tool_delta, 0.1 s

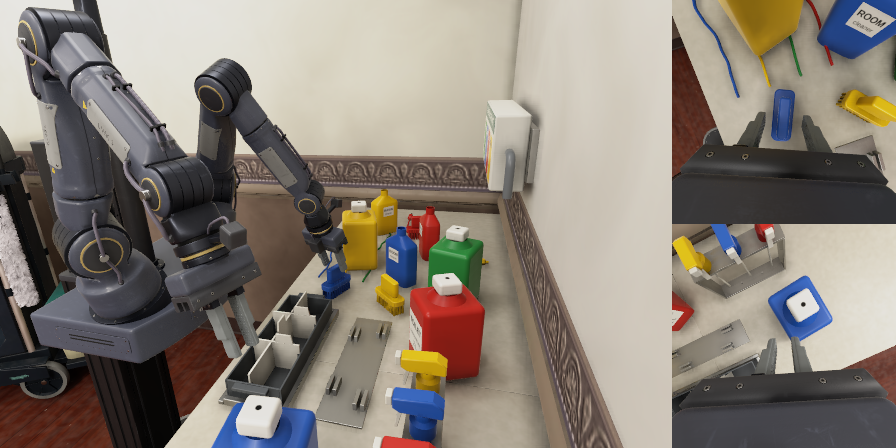R -143 341 465, 30 93 -22, -60 0 -80, 20. L -27 500 1017, 22 94 26, 76 -1 -64, 53. Base. Camera 593, -2 35 94, 100 4 0

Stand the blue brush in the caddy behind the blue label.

R500500500 L498500505500500500500 B500500500
